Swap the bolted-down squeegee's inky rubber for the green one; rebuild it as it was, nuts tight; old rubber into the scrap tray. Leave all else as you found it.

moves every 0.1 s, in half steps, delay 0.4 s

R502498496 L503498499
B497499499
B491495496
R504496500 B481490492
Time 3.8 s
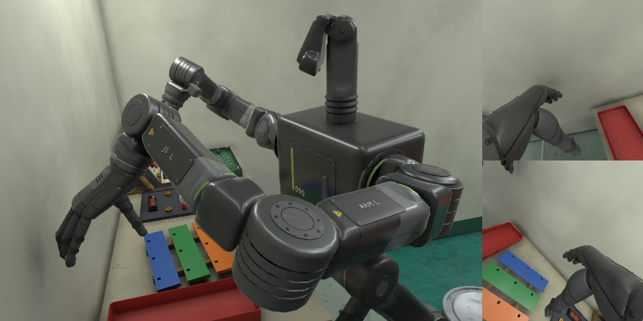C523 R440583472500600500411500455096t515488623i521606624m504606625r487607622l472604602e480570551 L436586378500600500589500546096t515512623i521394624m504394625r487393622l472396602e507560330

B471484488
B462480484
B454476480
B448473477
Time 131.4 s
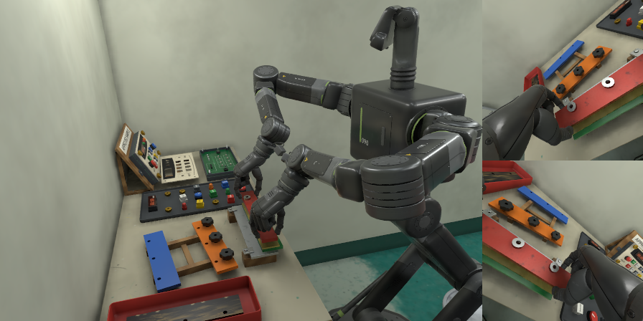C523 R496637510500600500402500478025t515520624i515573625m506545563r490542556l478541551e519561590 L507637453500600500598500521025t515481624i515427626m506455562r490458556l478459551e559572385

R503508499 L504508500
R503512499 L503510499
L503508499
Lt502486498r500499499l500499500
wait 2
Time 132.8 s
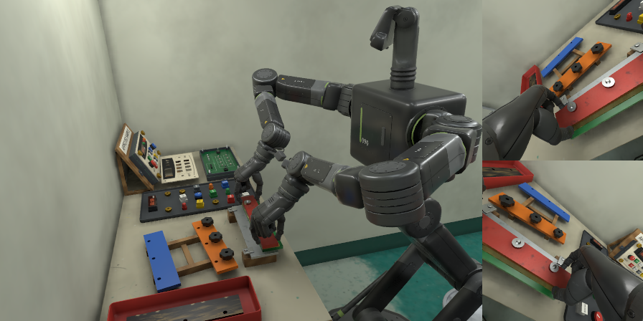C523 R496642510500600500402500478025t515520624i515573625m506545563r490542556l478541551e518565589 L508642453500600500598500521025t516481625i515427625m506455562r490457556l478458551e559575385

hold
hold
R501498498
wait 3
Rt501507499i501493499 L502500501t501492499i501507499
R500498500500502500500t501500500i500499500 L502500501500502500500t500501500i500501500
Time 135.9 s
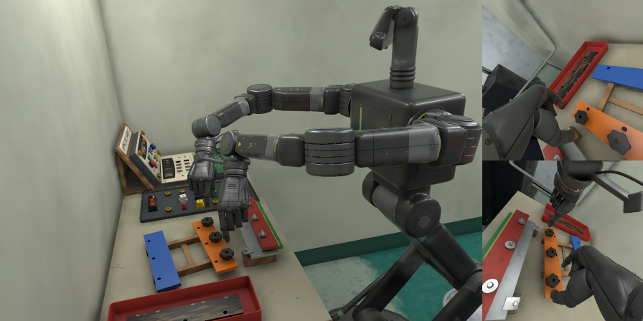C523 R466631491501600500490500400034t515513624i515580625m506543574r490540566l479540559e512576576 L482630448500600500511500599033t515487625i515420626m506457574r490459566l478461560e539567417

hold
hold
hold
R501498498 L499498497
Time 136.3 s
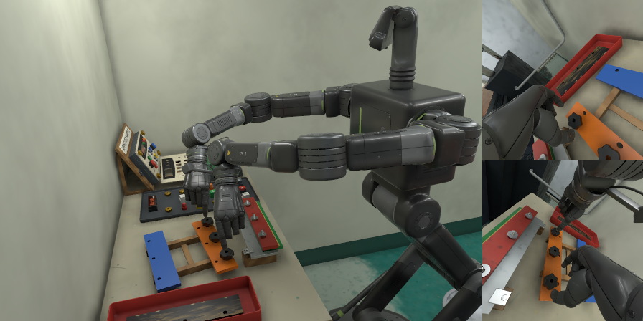C523 R464635489501600499503499400034t515513624i515580625m506543574r490540566l479540559e511581571 L480635447500600500497500600033t515487625i515420626m506457574r490459566l478461560e537571422

R501496498502500501500
hold
hold
R503498499
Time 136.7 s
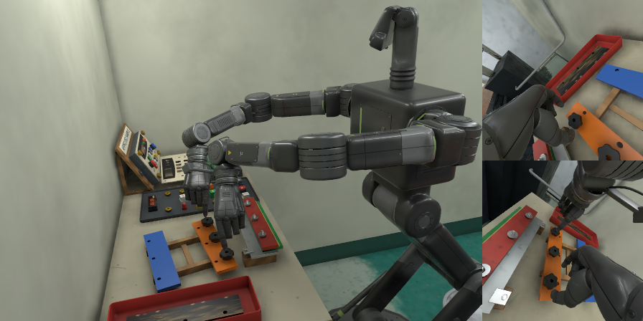C523 R463635489500600500503500400034t515513624i515580625m506543574r490540566l479540559e511581571 L480635447500600500497500600033t515487625i515420626m506457574r490459566l478461560e537571422

hold
R503504499500508500500t500505500i500496500 L503510499500494500500t500495500i500504500
R503514499500522500500 L504532500500482500500t500496500r500500499
R504530502500528500500t500501500i500499500 L506552501500478500500t500499500i500501500r500501500
R504542502500520500500t500502500i500497500 L504558500502484501500t500498500i500503500
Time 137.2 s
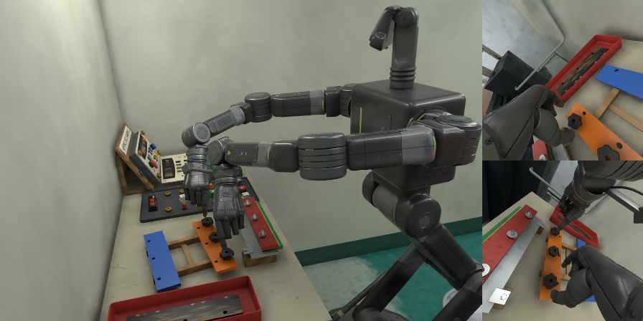C523 R463635489500600500503500400034t515513624i515580625m506543574r490540566l479540559e511580570 L479635447500600500497500600033t515487625i515420626m506457574r490459566l478461560e537571422

R503546499500510500500t501507499i501492499m500500498r500500499l500500499 L502546501t500493499i501508499m500500498r500500499l501499499
R503542499t500502500i500498500m500500501r501500500l500499500 L501524498t500498500i500502500m500499500r500499500l501500500
R504528497t500499500i500502500m500500501 Li500498500
R503514499r500500501l500500501 L504498497m500500501r500500501
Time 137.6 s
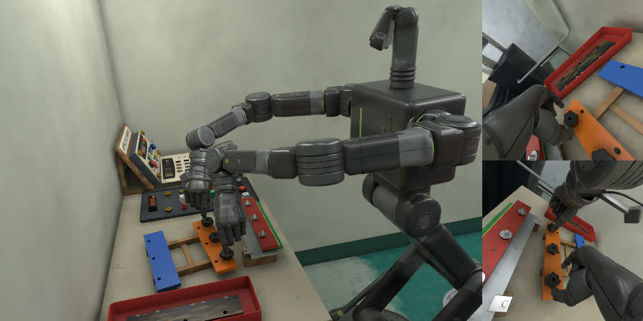C523 R463639489500600500490500400029t515517624i515577625m506543574r490540566l479540559e511581572 L480642447500600500487500599029t515484625i515423626m506457574r490460566l478461560e537575424

hold
hold
hold
hold
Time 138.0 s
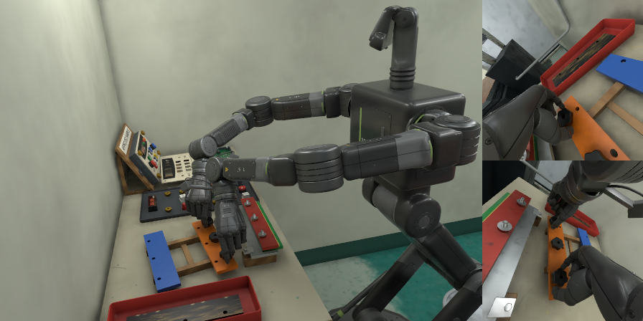C523 R463647489501600500488500401025t515519624i515575625m506543574r491540566l479539559e512585573 L480647447500600500486500599025t515481625i515425625m506456574r490459566l479461560e536579426

hold
R505496498 L503496499
L504496500
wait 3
Rt500506500i500496500 Lt500494500i500505500
hold
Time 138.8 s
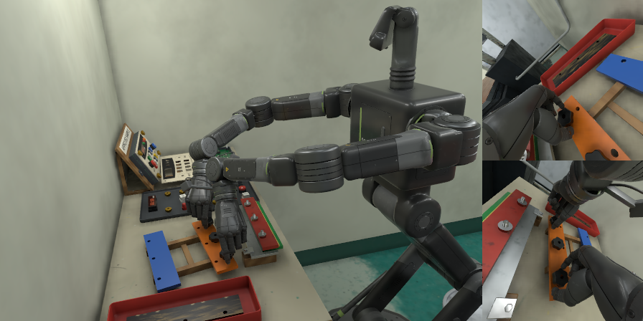C523 R464647489501600500488500401027t515518624i515576625m506543574r490540566l479539560e512585573 L480647447500600500486500599026t515482625i515424625m506456574r490460566l479461560e536579425

Ri500496500 Lt500494500i500505500
Rt500504500i500496500 Lt500495500i500505500
Rt500504500i500496500 Lt500496499i500504499r500500499
Ri500496500 Lt500490498i501510498m500500498r500500497l500499498
Rt500504499i500495499m500500499r500500499l500500499 Lt501484496i502516496m500500497l500500497
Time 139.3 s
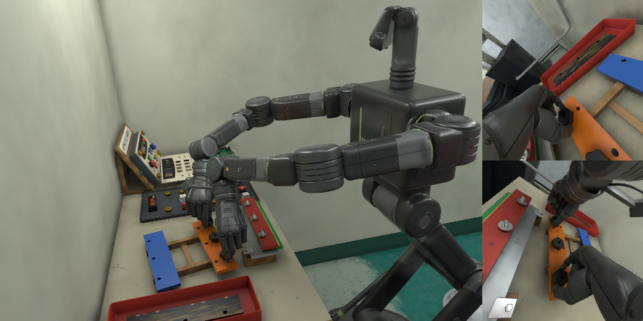C523 R464647489500600500488500401020t515523624i515572625m506543574r490540566l479539560e512585573 L480647447500600500486500599020t515477625i515428626m506457574r490460566l479461560e536579425

Rt501510497i501489497m500500497r500500497l500500497 Lt501483495i502517495m500500497r500500497
Rt501516495i502484495l501500497 Lt501482495i502518495m500500497r500500497l501500497
Ri502485496m500500497r500500497 Lm500500497
Rt501517496i502485496m500500497r500500497l501501498 Lm500500497r499500497l501499498
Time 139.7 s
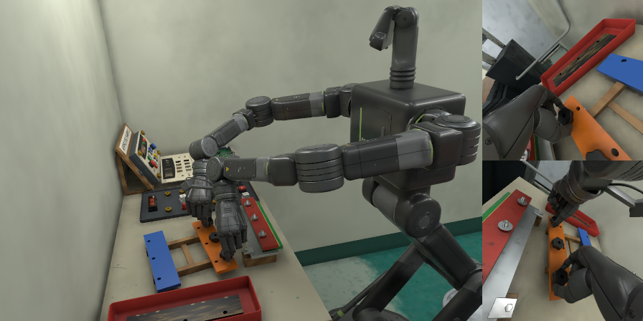C523 R464647489500600500488500401017t515525625i515570625m506543574r490540566l478539560e512585573 L480647447500600500486500599017t515475625i515430625m506456572r491460564l479461558e536579425

R503496499m500500497l501501498 Lt501485496i502515496m500500497r499500497l500500498
Rm500500497r500500497l500500498 Lt500490498i501509498m500500497l500500498
Rm500500497r500500497l500500498 Lt500492499i501508499m500500497r500499497l500500498
R503482499 L503482499m500500497l500499498
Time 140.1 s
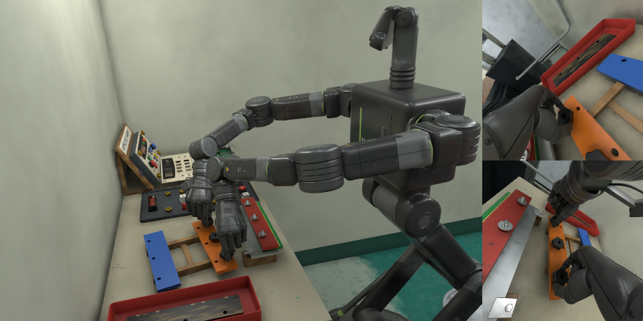C523 R464647489501600500488500401016t515526624i515569625m506544570r490540562l479540556e512585573 L480647447500600500486500599016t515475624i515430625m506456569r490460561l479460555e536579425

R503454499m500500497r500501497l500501498e498474504 L501452498t500492498m500499498
R512428504499498502500e500460513 L506428501500506500500r500498499l500499499
R534418512500496500500e505454530 L518422504500520500500
R563430522500492500500m500501498r500501499l500501499e515464550 L530438511500532500500
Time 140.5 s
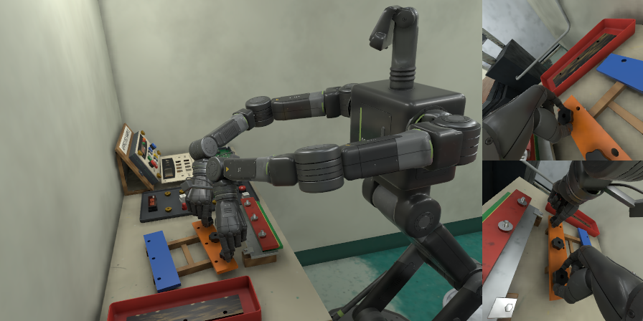C523 R464646489501600500488500401016t515526624i515569625m506544567r490540559l479540554e512585573 L480646447500600500486500599017t515475625i515430626m506456565r490459557l479460552e536579425

R588460535500488500500e523478565 L536462513500538500500
R602486542500486500500e532490574 L538482514500542500500t500491498i501509498e512472466
R607498545501484498500r499501499l500500499e538496577 L536492513500542500500t500490498i501510498l500499500
R600502541501486498500e535498564 L536496513500542500500m500500499
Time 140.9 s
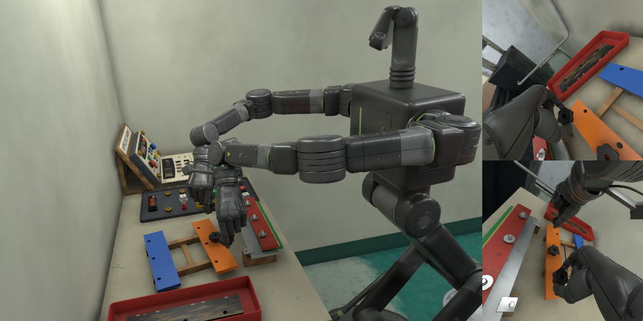C523 R467634491500600500490500401016t515526624i515569625m507544564r490541557l478541552e512579576 L482634448500600500494500600018t515475624i515430626m506455564r490458557l478459551e537572422

R584508533501488498500e531502551 L536500513500542500500t500489498i502511498
R557508520500492500500 L535498515500544500500r499499499
R530506508 L536498513501542498500
L536498513501542498500i501511497
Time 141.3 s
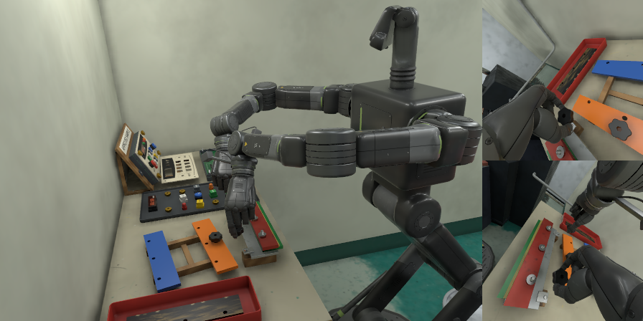C523 R486631499500600500499500400016t515526624i515569625m507545563r490542556l478542551e518575590 L488631451500600500521500598017t515475624i515430626m506455564r490457557l478458551e540566415

R503500499501500498500 L536498513500542500500
L536498513502542501500
L538498514502542501500
L536500513500540500500e515492474
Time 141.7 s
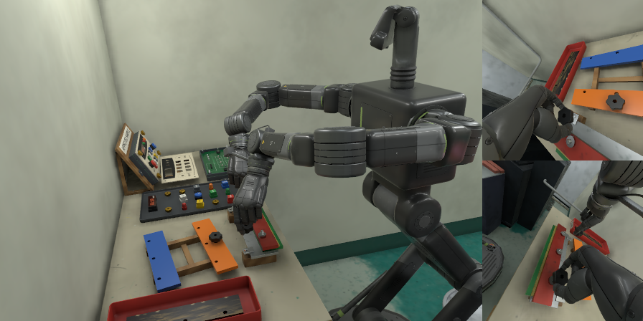C523 R496632503500600500503500400016t515526624i515569625m507545563r490542556l478542551e522575598 L495631454500600500548500588017t515475624i516430626m506455563r489457556l478458551e543564409

L530506511500534500500e512494481
L521508508500524500500e508496488
L510506503
hold
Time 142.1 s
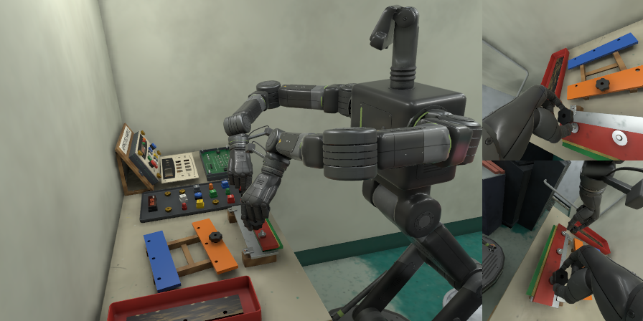C523 R496633503500600500503500400016t515526624i515569625m507545563r490542556l478542551e522576598 L501631457500600500571500570017t515475624i515430625m506455563r489457556l478458551e546563404

hold
hold
hold
R503500499 L504500497
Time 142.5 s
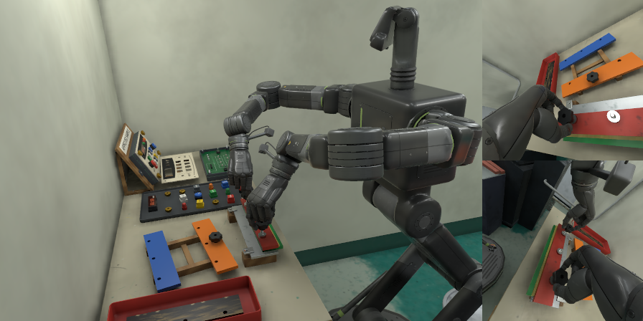C523 R496633503500600500503500400016t515526624i515569625m507545563r490542556l478542551e522576598 L505633459500600500580500560017t515475624i515430625m506455563r489457556l478458551e547562401

R503504499 L504504497
R503506499 L503508499
R501508498 L503508499
R501508498 L503508499
hold
R503500499 L503502499
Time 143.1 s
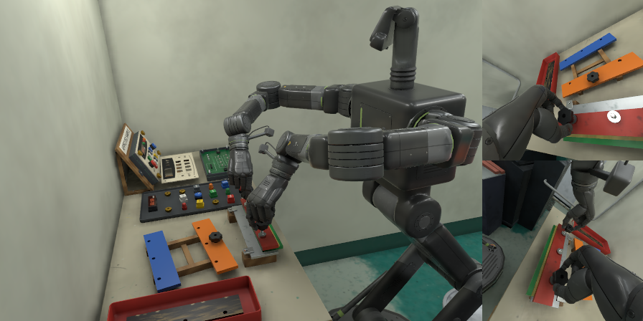C523 R496633503500600500503500400016t515526624i515569625m507545563r490542556l478542551e522576598 L505633459500600500580500560017t515475624i515430625m506455563r489457556l478458551e547562401

hold
hold
R503502499 L503502499
R503506499500502500500 L503506499500502500500
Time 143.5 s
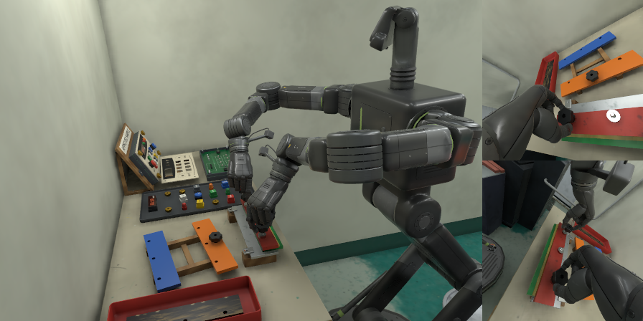C523 R495635503500600500503500400016t515526624i515569625m507545563r490542556l478542551e522577598 L505635459500600500580500560017t515475624i515430625m506455563r489457556l478458551e547564401

R503506499500512500500 L503506499500514500500
R503502499500528500500 L503502499500530500500
R503498499502550501500e509478513 L504498497500550500500t500492498i501508498
R503498499502568501500e508484511 L504498497502568501500
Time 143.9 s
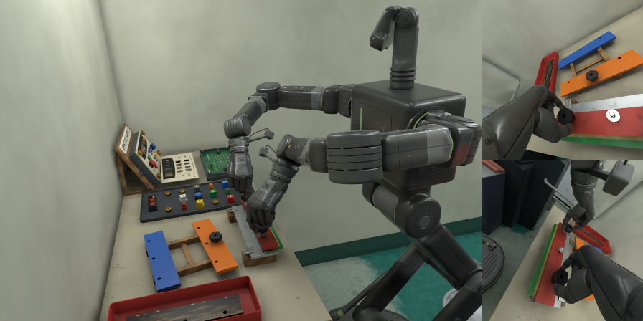C523 R495635503500600500503500400016t515526624i515569625m507545563r490542556l478542551e522577598 L505635459500600500580500560017t515475624i515430625m506455563r489457556l478458551e547564401

R503498499500578500500e508504511 L504498497502578501500e545488442
R503498499500584500500 L501498498502582501500t499492498i501511498
R503498499500584500500 L500498500500584500500t499491498i502513498
R501498498499582502500 L502498501502582501500t499489497i502515497
